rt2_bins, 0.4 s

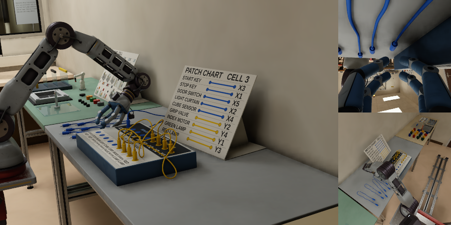R 700 -145 58, -78 -29 -55, 34 -94 1, 18, tips 18 -17 146, 18 17 146, -18 17 147, -18 -16 147. Base. Camera 219 -1824 510, 41 88 -23, 90 -43 -6

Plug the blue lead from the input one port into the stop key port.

0 128 128 109 128 128 128 218 128 128 128 128 128 128 128 128 128 128 128 128 128 128 128
